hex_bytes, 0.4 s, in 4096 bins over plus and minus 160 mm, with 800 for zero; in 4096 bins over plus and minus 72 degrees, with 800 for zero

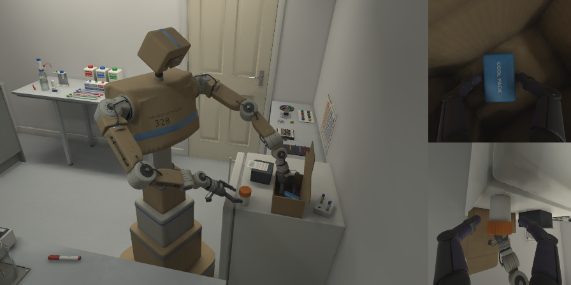R 144 929 1121, 80 55 25, -29 -1 96, 69, tips 0 -43 146, 0 43 147. L 422 971 1176, 31 90 -30, -68 -1 -73, 65, tips 0 41 146, 0 -41 147. Base. Camera 991, 2 49 87, 100 -4 0

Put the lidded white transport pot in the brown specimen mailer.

80080080080080080075580080080080080080081B7FE7BE80080080070E80080080080080C800800800800
